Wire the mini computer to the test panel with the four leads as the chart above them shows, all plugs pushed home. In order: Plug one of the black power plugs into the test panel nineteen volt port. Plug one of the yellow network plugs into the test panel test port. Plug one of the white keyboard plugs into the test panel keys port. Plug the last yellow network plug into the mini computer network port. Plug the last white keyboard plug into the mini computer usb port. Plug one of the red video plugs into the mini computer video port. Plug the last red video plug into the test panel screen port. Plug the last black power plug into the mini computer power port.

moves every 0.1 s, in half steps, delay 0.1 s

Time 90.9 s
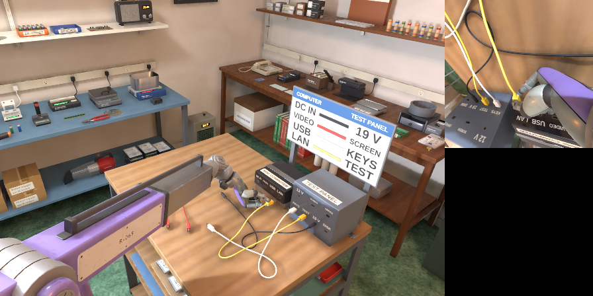C530 R547692482597501477499600502000t514542622i516564622m507533571r492529564l483531557e489657474

R513502510t504520490i503480494m500499499
R507500503t503512495i502488497r499500498l501500500
R503498499
hold
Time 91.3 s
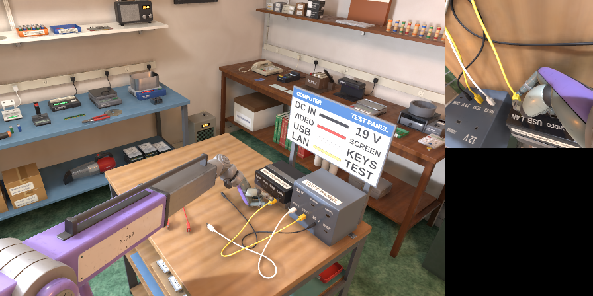C530 R550693485597502478499600502000t515542622i516564622m507533571r492529564l483531557e492658478

hold
hold
R498496499501498498500
R500494500
R500492500502496496500
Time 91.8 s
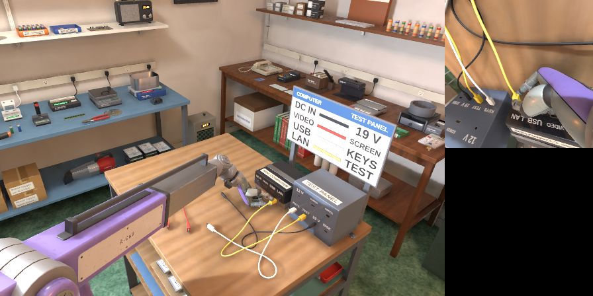C530 R550693486598501478499600502000t515542622i516565623m507532571r492529564l483531556e492658477

R500492500503496497500
R498494499
hold
hold
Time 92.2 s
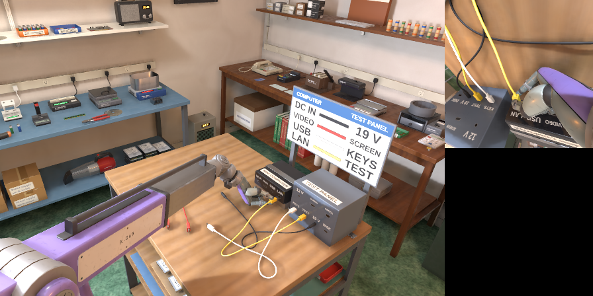C530 R550692486598500480501600504000t515542622i516565623m507532571r492529564l483531556e491658477

hold
R502496501499500497500t502514494i502484496r500500499l500500501
R506496502t502515494
R507498503501498498500
R507498503
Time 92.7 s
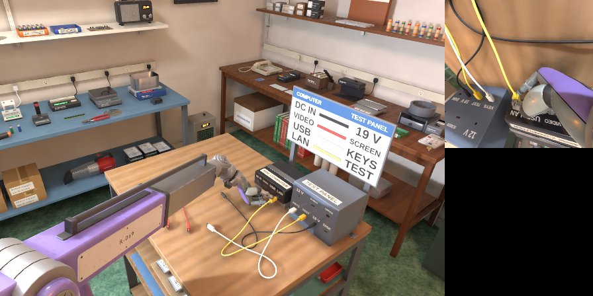C530 R551692487598499480502600503000t515542622i516564623m507532571r492529564l483531556e491658477

R507498503
R509498504
R509496504
R507496503t502518492i502480495
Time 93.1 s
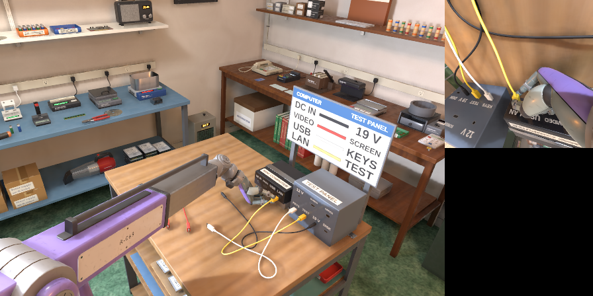C530 R552692488598499481502600504000t515542622i516564623m507532571r492529564l483531556e492658478

Rt502521489i503477493
Rt503524487i504473491
Rt504528485i505471490
Rt504530482i505468487
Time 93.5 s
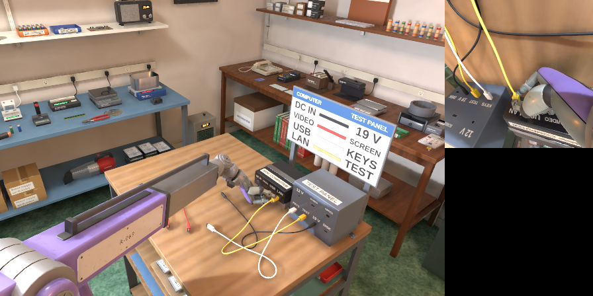C530 R553692488598499481502600504000t515542622i517564623m507532571r492529564l483531556e493658478

Rt505531481i505466486
R504498502t505533480i506464485
R506496502t505533479i506464484
R510496502
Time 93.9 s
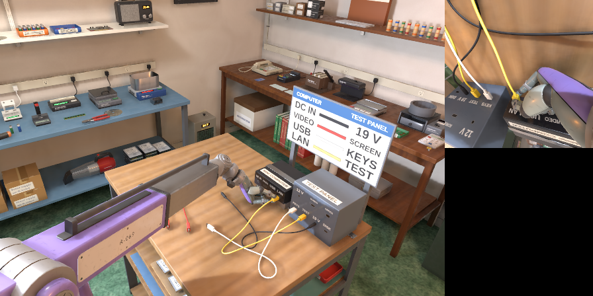C530 R553692488598499481502600504000t515542621i516564622m507532571r492529564l483531556e493658479

R514496504501496498500
R515496506501494498500
R518494508501492498500
R520494508501492498500
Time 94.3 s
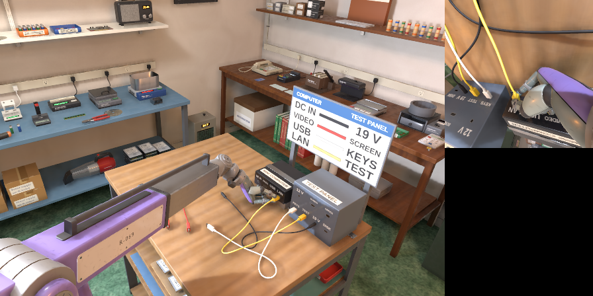C530 R554692489599499484502600504000t516543621i516564623m507532571r492529564l483531556e494658478

R519496506501492498500
R518496508501492498500
hold
hold
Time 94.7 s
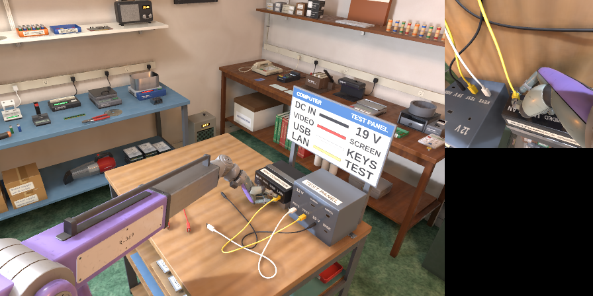C530 R555692489599499487502600503000t517544621i517565623m507532570r492529564l483531556e494658477

hold
R511498500t501517492i502480495
R504498495t499500500i500499500r500499500
R502500494t500499500i500501500r500500501
R503498497r500501500
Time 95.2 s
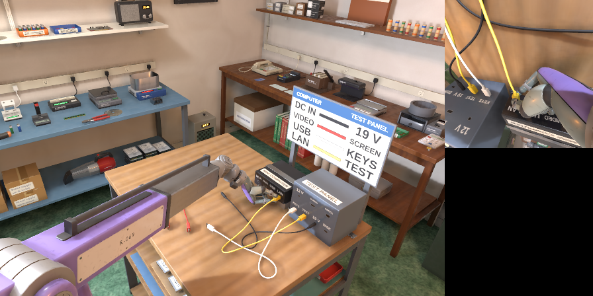C530 R555692489599498488502600504000t517542621i517566623m507532570r492528564l483531556e494658476

R503498497500500500500t501500499i500501500r500501499
Rt501500499i500501500r500500499
Rt500496500i500505500m500500501r500499500
Rt499489500i499506500m500502506r499501505l500500502
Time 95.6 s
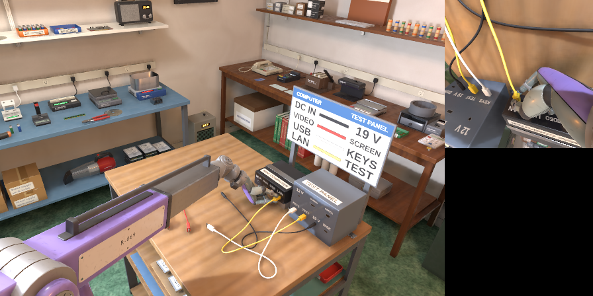C530 R555692489599498488502600503000t517540621i517567623m507532570r492529564l483531557e494658476

Rt499486501i499504500m500501506r499501506l500500509
Rt499491501i499501500m500502511r499501506l500500506
R496498498t499496501i499498500m500502507r500500506l500501509
R492498499i499497499m500503506r500500505
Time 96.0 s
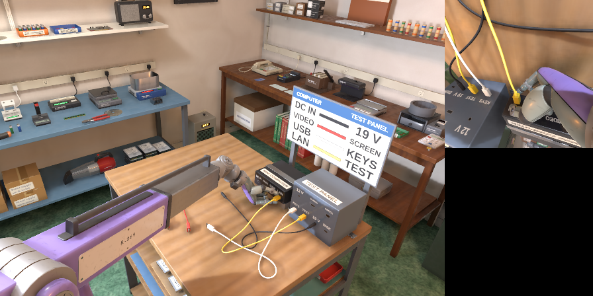C530 R555692489599498488502600503010t516528622i516572623m507534579r492530571l482530563e494658476

R486498496m500501503l500501505
R478496495i500497500m500501503r500501502
R468494493i500498500r500501502l500501502
R459490489m499501502l500501502
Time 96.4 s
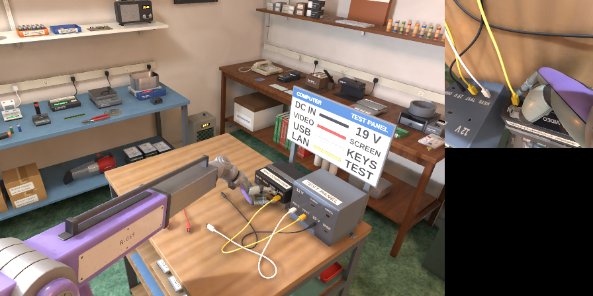C530 R552692489599498488502600504009t515528622i515568623m507536584r492530576l482531568e490658475

R455480483m499500503r500501501l500501502
R456466482m500500502
R460454481
R469448481
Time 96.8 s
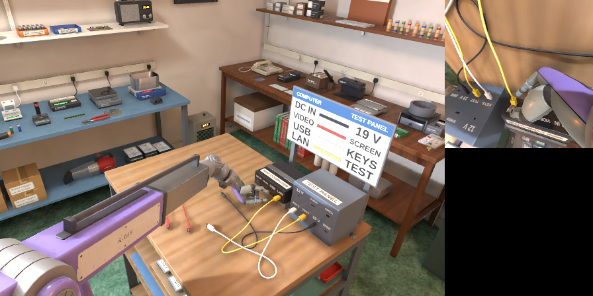C530 R544689487599498488502600503009t515528622i515567623m506536587r492531578l482532570e484655473

R480450485
R489460491
R495472496
hold
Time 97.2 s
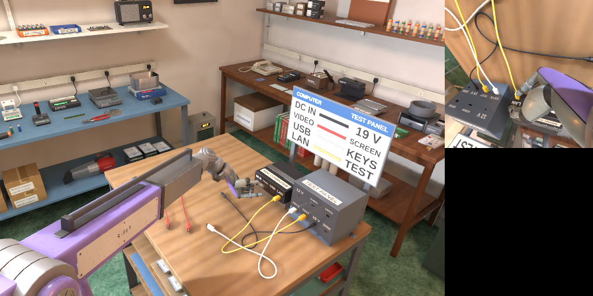C530 R540680484599498488502600504009t515528622i515567623m507536587r492531578l482532570e480647470

hold
hold
B500496500
B499484502
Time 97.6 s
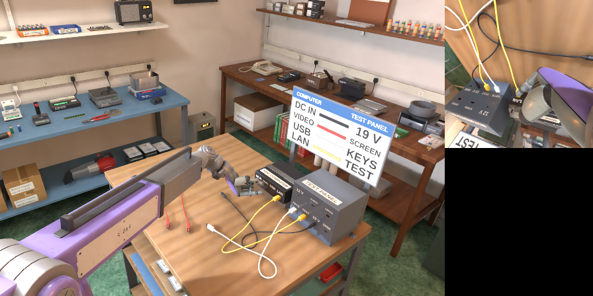C530 R539678484599498488502600503009t515528622i515567623m507536587r492531578l482532570e480646470

B497468505
B496457507
B497453508
R500498500 B497459507
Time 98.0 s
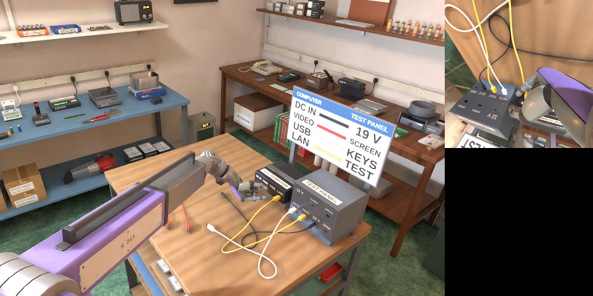C530 R544678473599498489502600504009t515528622i515567623m507536587r492531578l482532570e486646456

R499500502 B498471505
B499486503
B500494505
B499493510
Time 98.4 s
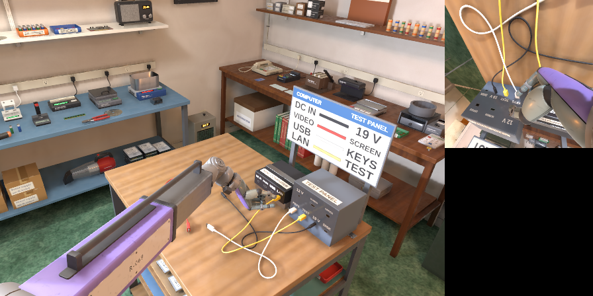C530 R548678466600498491502600504009t515528622i515567623m507536587r492531578l482532570e488646450

B499486517
B499480525
B499475533
B499470540
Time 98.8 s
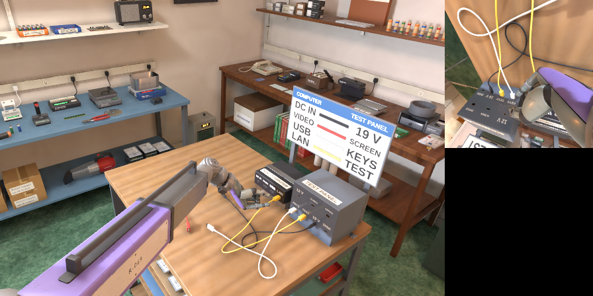C530 R541678468600498497502600504009t515528622i515567623m507536587r492531578l482532570e482646448

B499466547
B500461553
B500456559
B499452564
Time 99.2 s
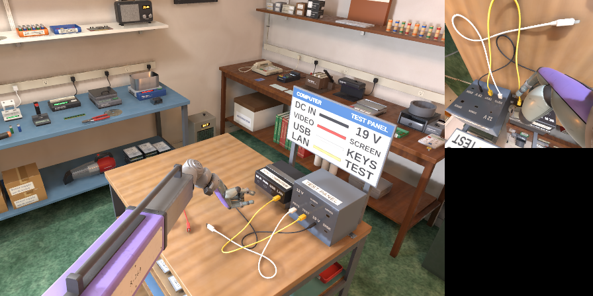C530 R526678471599498512501600504009t515528622i515567623m507536587r492531578l482532570e469646442

B499449569
B500446573
B500443576
B500440580
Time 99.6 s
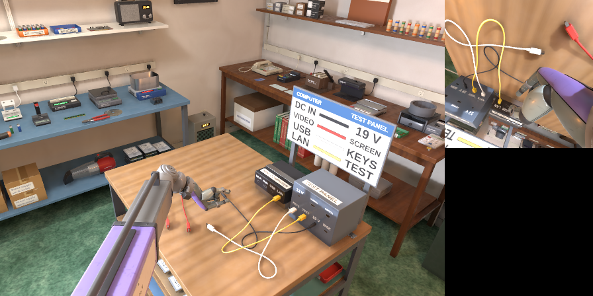C530 R503678471595498532501600504009t515528622i515567623m507536587r492531578l482532570e454646430

B500439582
B501437584
B501437584
B500437584
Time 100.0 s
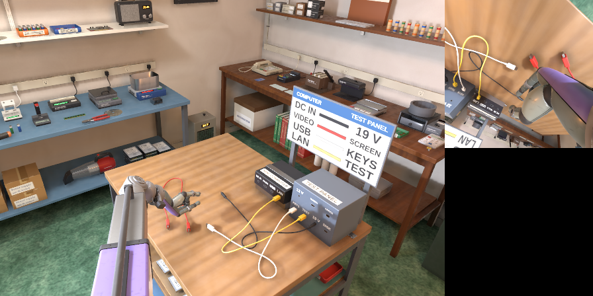C530 R478678465584498554500600504009t515528622i515567623m507536587r492531578l482532570e439646413

B500437584
B500438583
B500440581
B500442578
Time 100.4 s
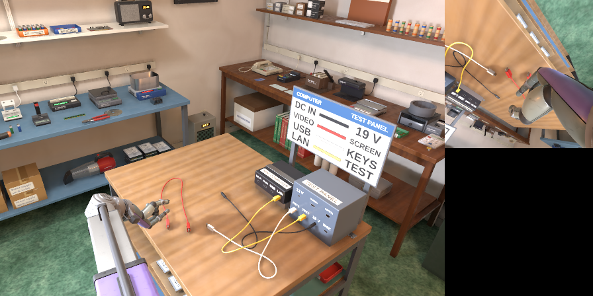C530 R454678452568498574498600504009t515528622i515567623m507536587r492531578l482532570e429646393

B500444574
B500447571
B500451566
B500454560
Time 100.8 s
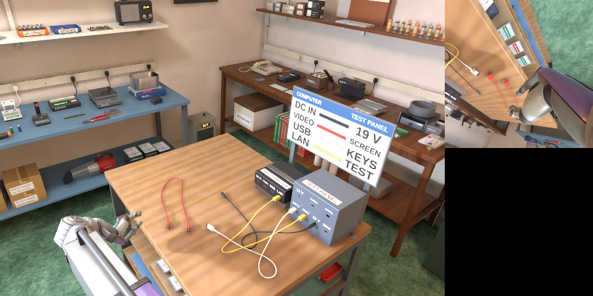C530 R436678437550498587498600503009t515528622i515567623m507536587r492531578l482532570e425646374

B499459555
B499463549
B499469542
B499473536
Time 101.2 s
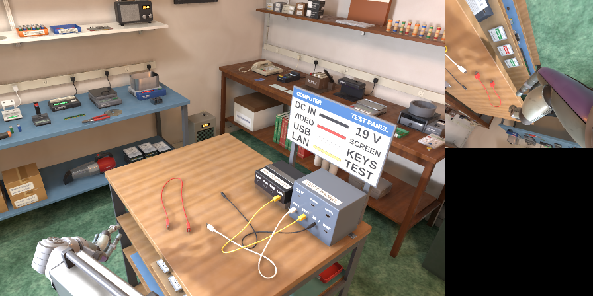C530 R426678424535498593497600503009t515528622i515567623m507536587r492531578l482532570e425646361

B499479529
B499484521
B500490513
B500496506
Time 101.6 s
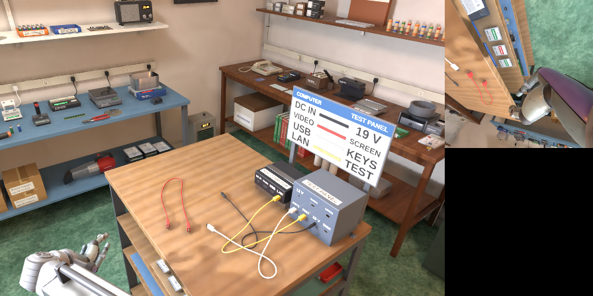C530 R421678417528498596497600503009t515528622i515567623m507536587r492531578l482532570e425646355

hold
hold
hold
hold
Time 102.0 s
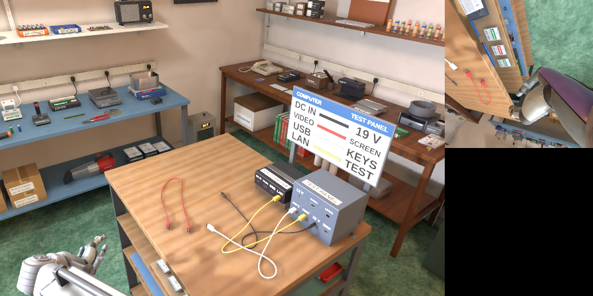C530 R421678416527498596497600503009t515528622i515567623m507536587r492531578l482532570e425646355

R515498506496498505500t500502500
R529500514491498511500t500503499i500501500
R552500526481496520500t501508498i501496500m500499498r500499498l501500499
R572502536473494530500t499500500i500500501m499500500r499500500l500500501
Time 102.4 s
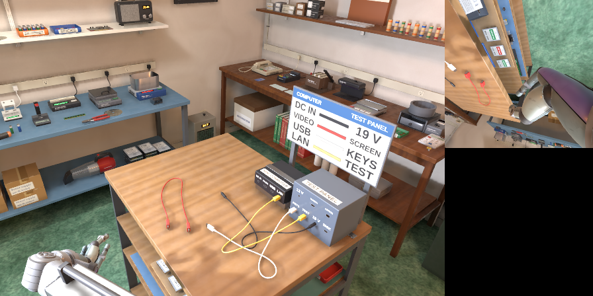C530 R424679418526504596492600498007t515530622i515567623m507536587r492531578l482532570e432643358

R595502548467490538500t500501500i500501500
R611504557462490545500t500503499i500496499m500500499r500500498l501500500
R617506562458490550500t500498500i500499500m500500501r501500500l501500501
R619506562456490549500r501500500
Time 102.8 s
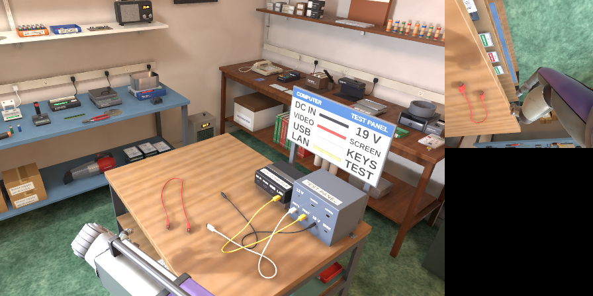C530 R442681428516532593467591474002t515533621i515564622m506536586r491531578l482532570e462634374

R618506564456488549500
R622506566456488549500r499500500
R621508568458488550500
R621510568458488550500
